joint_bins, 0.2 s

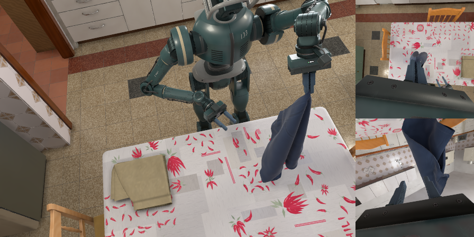R joints -7 39 -40 134 130 29 -110, 402 -85 269, 90 44 2, -44 90 -1, 47. L joints 136 10 -101 49 107 -100 23, 556 106 662, 44 7 -90, -21 -96 -18, 3. Torso joints 485. Base. Camera 997 -340 1404, -52 2 -85, 22 97 -11

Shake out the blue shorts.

132 115 121 127 123 139 120 115 127 125 127 127 126 129 136 13 128 128 128 128
